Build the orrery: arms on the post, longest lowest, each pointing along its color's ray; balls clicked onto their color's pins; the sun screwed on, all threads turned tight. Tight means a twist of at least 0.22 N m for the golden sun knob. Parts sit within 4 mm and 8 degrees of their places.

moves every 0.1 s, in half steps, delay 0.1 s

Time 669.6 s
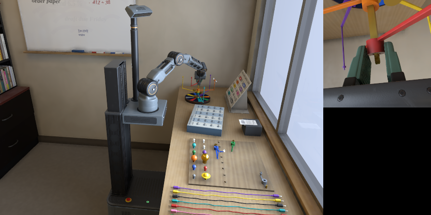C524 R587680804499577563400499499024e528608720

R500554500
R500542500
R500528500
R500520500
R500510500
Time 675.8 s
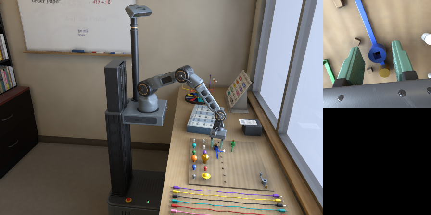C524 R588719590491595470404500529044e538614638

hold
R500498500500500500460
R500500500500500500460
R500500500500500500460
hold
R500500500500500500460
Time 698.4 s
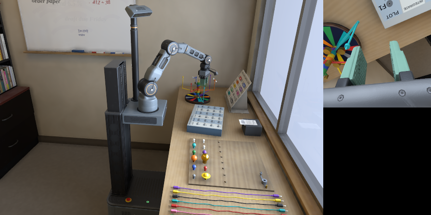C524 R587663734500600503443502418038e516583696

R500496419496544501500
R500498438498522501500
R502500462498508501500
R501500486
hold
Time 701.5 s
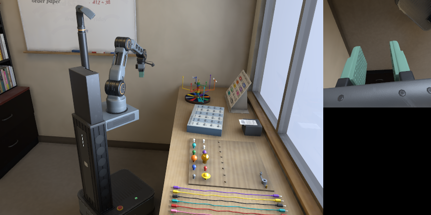C524 R455662782500600500502500400038e435580707

B461496584
B462496584
B462496582
B464497579
B464497577
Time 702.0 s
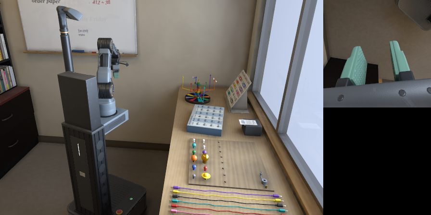C524 R402662773500600500533500406038e406580696

B466497575
B466497574
B469497570
B470497565
B472497561
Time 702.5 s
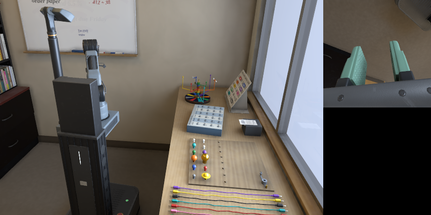C524 R359662752500600500558500419038e385580679

B474498554
B477498549
B479498545
R503500500 B481498540
B483498535
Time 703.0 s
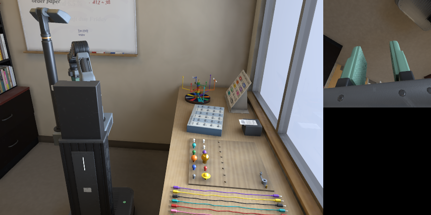C524 R333662730500600500573500432038e373580662

B486499528
B489499523
B491499518
B494499514
R501500502 B497499508
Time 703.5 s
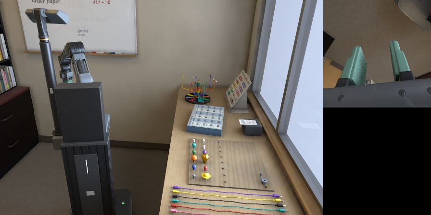C524 R323662717500600500579500439038e368580653

B498499502
B493499493
B485499480
B476500463
R503498500 B468501446
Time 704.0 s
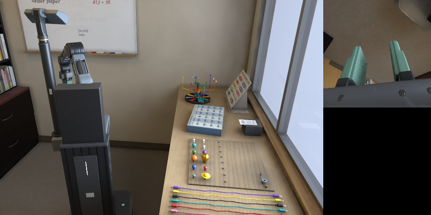C524 R325662714500600500579500438038e368580649

B461502433
B455503426
R502500499 B450504419
B446505414
R503500500500502500500 B443506411
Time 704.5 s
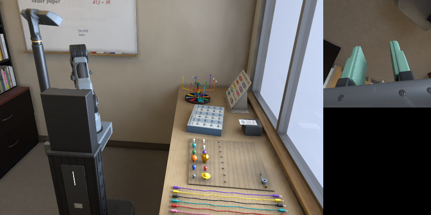C524 R352662703500600500563500422038e378580631

B441506411
B442506415
B444506419
B449506426
R498500501 B453505435
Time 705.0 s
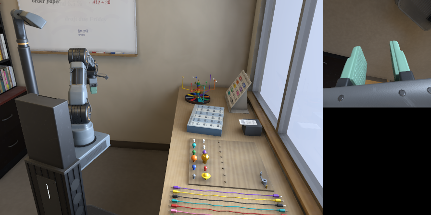C524 R383662679500600500535500406038e387580603

B457505444
R497500500 B464504454
B473503467
R500504506500498500500 B481503479
B490502490
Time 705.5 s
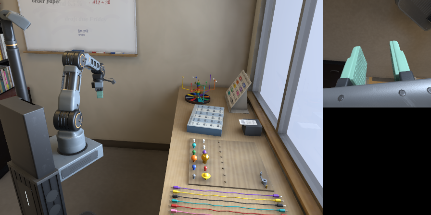C524 R397662660500600500517500402038e387580583

R498500501
hold
hold
hold
B500500500
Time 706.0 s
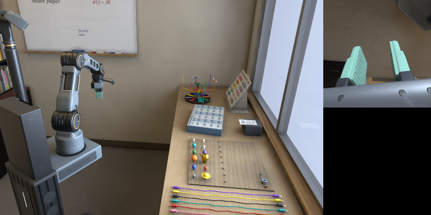C524 R397662659500600500518500402038e386580581

B503500496
B507500488
B513500475
B518499462
R503500500 B523499452
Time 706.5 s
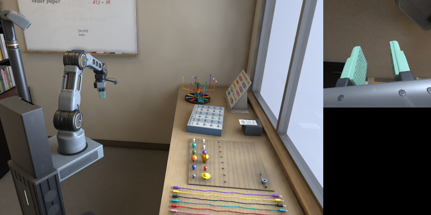C524 R403662661500600500514500401038e389580583

B527498444
R503500500 B532498437
B536497428
B539496423
R502500499 B542496419
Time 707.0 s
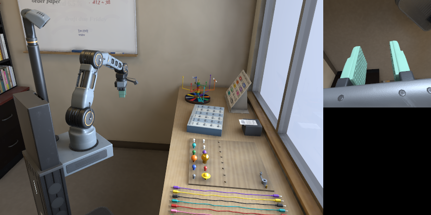C524 R440662664500600500494500400038e408580590

B545495417
B545495417
R500500497 B546495416
B546495417
B547495417
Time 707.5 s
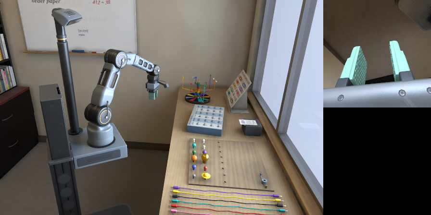C524 R494662654500600500464500407038e440580594

B546495420
B544495425
B541496429
B538496437
R497498500 B535497442
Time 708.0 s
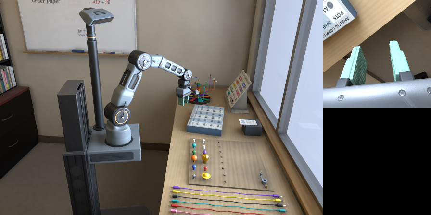C524 R541662630500600500438500421038e472580587

B531497447
R500500500 B526497455
B522498463
B518498472
R500500503 B513498481
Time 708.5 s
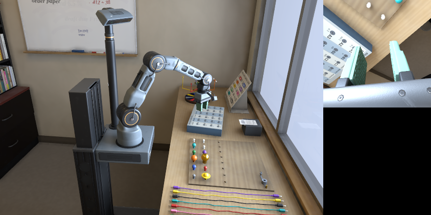C524 R566662608500600500425500434038e492580578

B507498488
hold
hold
hold
R500500500
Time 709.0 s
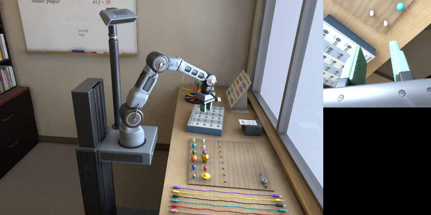C524 R569662606500600500423500436038e496580576

hold
hold
hold
hold
hold
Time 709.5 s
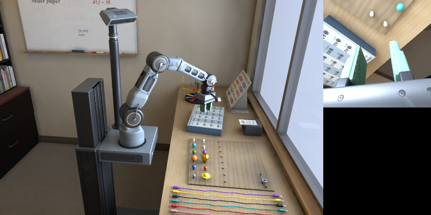C524 R569662605500600500423500436038e496580576

R508504485500500500532 B500500500
R520510468500504500500
R537520445500514497500
R550528426500524494500
R558536411501544489500
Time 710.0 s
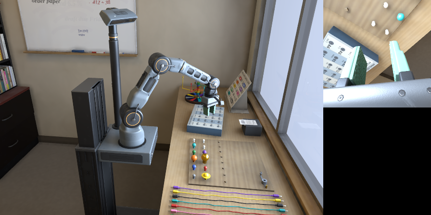C524 R575665596501600500419501442043e498581574

R563538407503562485500
R563538407504570481500
R563536410506572482500
R560536410509574482500
R560536413512572480500
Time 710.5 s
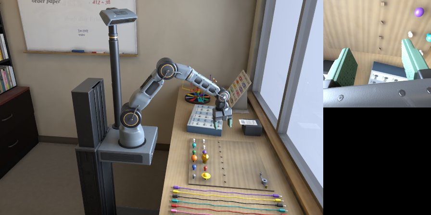C524 R591675572515599500401515496070e508586567

R560536413513572478500
R560534413516572481500
R560536413520572480500
R561536414522572479500
R560538413523570481500
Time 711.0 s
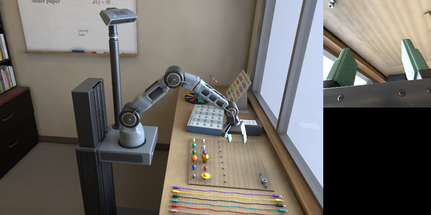C524 R607685549531595499424526560070e517594558

R560538416524568479500
R560538416527568480500
R560538416530566480500
R563544410530562480500
R563550407529556481500
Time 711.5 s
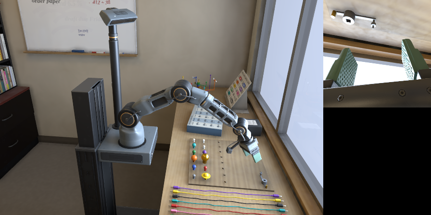C524 R623695526546589498478514597070e526609547

R558554414522540486500
R549554427514524491500
R532546454506510495500
R517538477
R508520494
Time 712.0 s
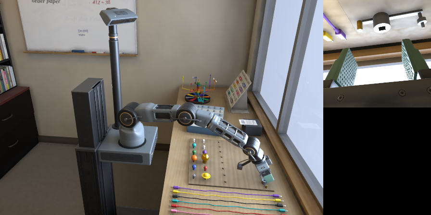C524 R635709508553585498505500600070e533635536

hold
hold
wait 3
R501500502
hold
hold
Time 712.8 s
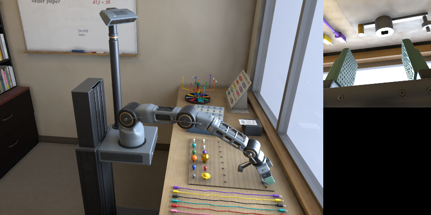C524 R636710507553585498505500600070e534639536

hold
R500518503500502500500
R501534504
R500538503
R500530500
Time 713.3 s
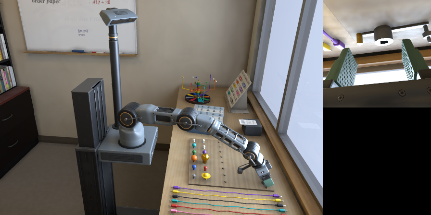C524 R636715508553585497505500600070e534642536

R500518500
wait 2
R500500500500500500460
R500500500500500500460
R500500500500500500460
hold
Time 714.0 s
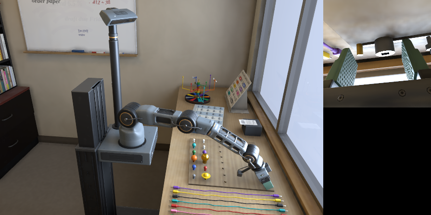C524 R636718508553585497505500600070e535645536

hold
R500500500500500500460
R500500500500500500460
R500500500500500500490
R500500500500500500490
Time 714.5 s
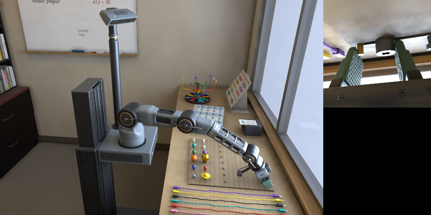C524 R636718508553585497505500600051e535645536

R500500500500500500490
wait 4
R500488500
R497472503
R490460516
R479456534
R466452555500496503500
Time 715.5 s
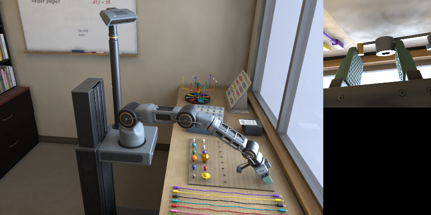C524 R635712510553584497506500600051e534639537

R456450572498492504500
R447448589498484504500
R439448599500478506500
R438450603499472508500
R437452605499468508500
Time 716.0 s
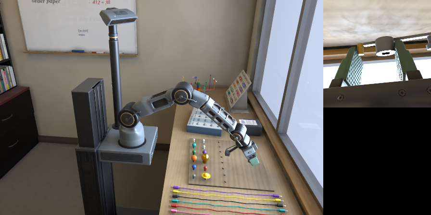C524 R621699532551586503493501600051e528611546

R437454605501466507500
R436454607501464507500
R434454608500464506500
R436454607501464504500
R436456607503466503500
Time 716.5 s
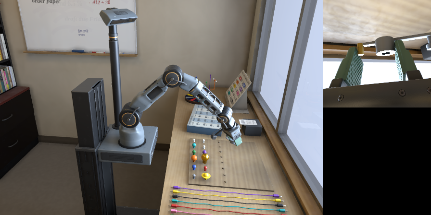C524 R604686560543589516462501593051e515593557

R437456608503466503500
R437456608503464500500
R436454610504464499500
R436456607504464499500
R436456610504464499500
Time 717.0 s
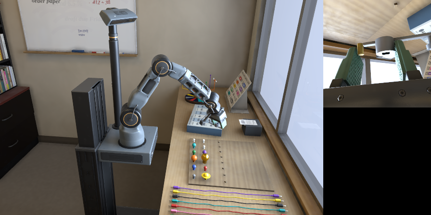C524 R586674588536588531436500576051e501582565

R437456608505466496500
R436454610505466496500
R436454607505470496500
R439456604506476498500
R444460597506482498500
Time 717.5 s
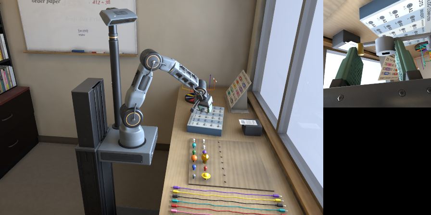C524 R569663617528586542417500555051e488576571

R452466585504488499500
R464476562502494499500
R477486541
R488494520
hold
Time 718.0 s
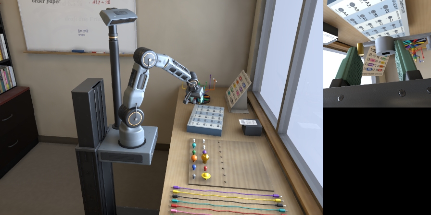C524 R559656634526585546413500549051e481574573

hold
R502498499
hold
B498500504
B496500512
B493500521
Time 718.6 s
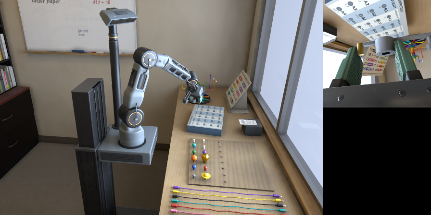C524 R558656635526585546412500548051e480574574

R498500501 B490500530
R498500501 B487500537
B484499545
R498500501 B481499551
B479499557
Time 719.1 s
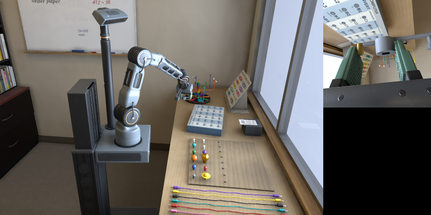C524 R541656650519585549407500536051e473574578

B478499562
B476498568
B473498573
R497498500 B472498576
B471498579
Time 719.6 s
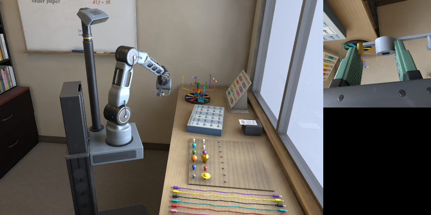C524 R503656671506585553401500512051e456574584

B471498581
R500500500 B470497584
R497498500500498500500 B470497584
B470497583
R502500499 B471498580
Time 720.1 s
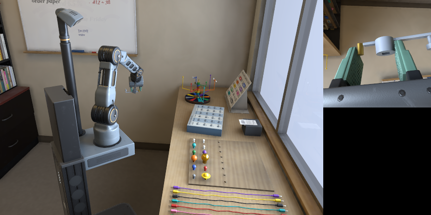C524 R451656683490585552402500480051e434574586

B472498577
B473498575
B473498574
B475498568
B478498561
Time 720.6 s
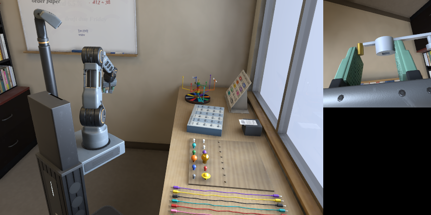C524 R403656679475585547412500453051e413574581

B480498556
R503500500 B482498550
B485499542
B488499535
B491499528
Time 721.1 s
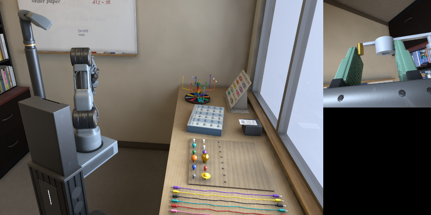C524 R372656669467585541422500437051e400574575

B493499520
R503500500 B496499512
R503500500500502500500 B500499505
B507499506
B515499512
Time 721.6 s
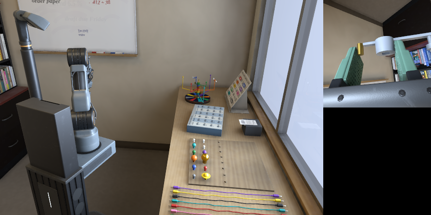C524 R365656666465585540425500434051e396574572

B523500521
B530500529
B537501535
R498500501 B544501540
B551502545
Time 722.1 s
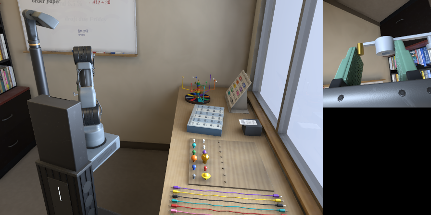C524 R363656677463585538429500429051e400574584

B556503548
B561504552
B564504552
B568504552
B571505554
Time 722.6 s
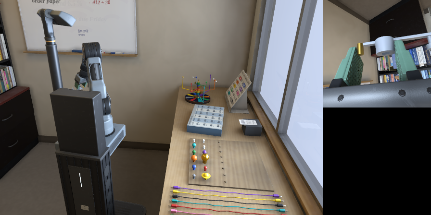C524 R352656699457585531442501418051e403574612

B573505555
B573505554
B573505552
B571505551
B569504547
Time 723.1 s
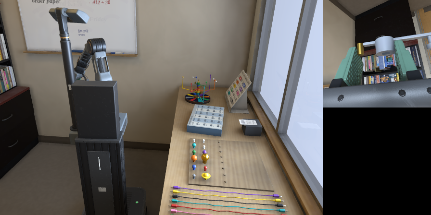C524 R333656724451585521460500408051e402574649

B566504544
B563504543
B558503541
B551503534
B546502531
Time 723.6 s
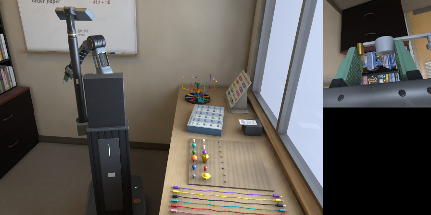C524 R314656742449585513476500403051e394574681

B540502527
B532502520
R502498499 B525502516
R503498500 B517501510
B508501503
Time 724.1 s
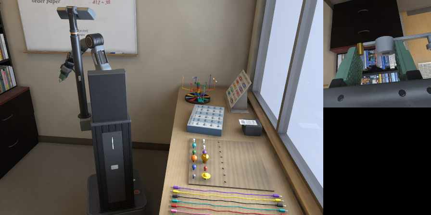C524 R303656751448585508486500401051e388574698

hold
hold
hold
hold
B501500498
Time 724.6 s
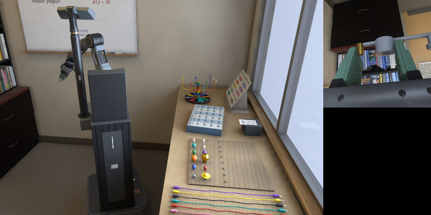C524 R303656752448585508485500401051e387574700

B502500494
B504500488
B506500483
B509500476
R501500502 B511500469
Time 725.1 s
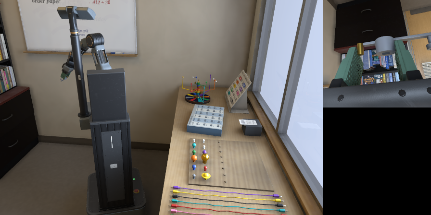C524 R305656757448585510482500402051e388574702

B513499463
R501500502 B516499457
B518499453
B519499448
B521499442
